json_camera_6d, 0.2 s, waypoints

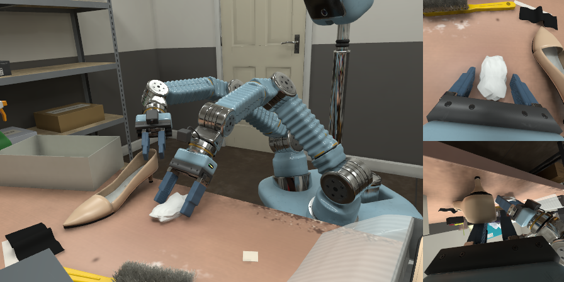R -150 31 815, 10 76 -64, 100 -7 6, 30. L -84 139 698, -44 85 -28, -75 -17 64, 76. Camera 370, -5 -95 -32
{"right": {"position": [-0.150, 0.031, 0.815], "rotation": [0.000, 0.647, 0.763, 0.995, -0.075, 0.063], "gripper": 0.030}, "left": {"position": [-0.084, 0.139, 0.698], "rotation": [-0.502, -0.489, -0.713, -0.745, -0.173, 0.644], "gripper": 0.076}}

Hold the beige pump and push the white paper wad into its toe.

{"right": {"position": [-0.149, 0.034, 0.815], "rotation": [0.002, 0.645, 0.764, 0.995, -0.077, 0.062], "gripper": 0.030}, "left": {"position": [-0.084, 0.140, 0.698], "rotation": [-0.502, -0.490, -0.713, -0.746, -0.172, 0.643], "gripper": 0.076}}
